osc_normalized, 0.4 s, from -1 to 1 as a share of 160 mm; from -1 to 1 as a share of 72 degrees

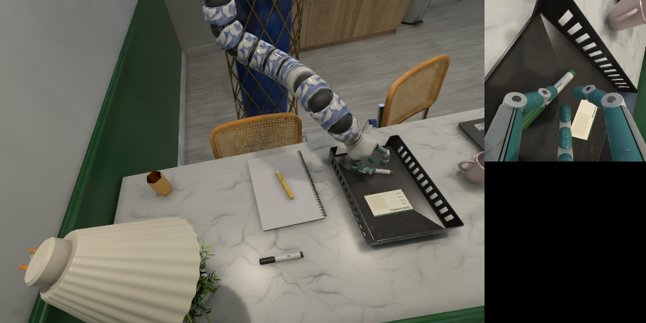R 716 236 59, 26 60 -76, 94 1 33, 25, tips 0 -21 147, 18 10 146, -17 10 146. Camera 1083 -193 748, -57 -3 -82, 14 98 -13

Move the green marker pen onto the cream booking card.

[-0.003, 0.003, -0.003, 0.000, 0.000, 0.000, 0.42, 0.000, -0.009, 0.001, 0.008, 0.004, 0.000, -0.010, 0.006, -0.001]
